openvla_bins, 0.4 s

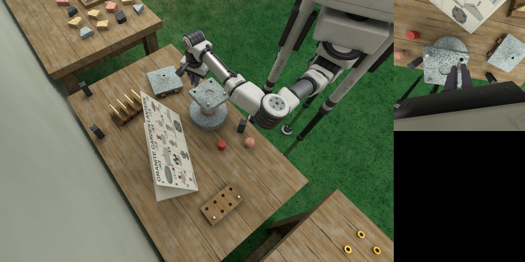R -9 -214 991, 0 46 89, -88 -42 22, 11. Base. Camera 1042, 0 -46 -89

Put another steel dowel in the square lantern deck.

127 130 144 128 128 128 0 128 128 128
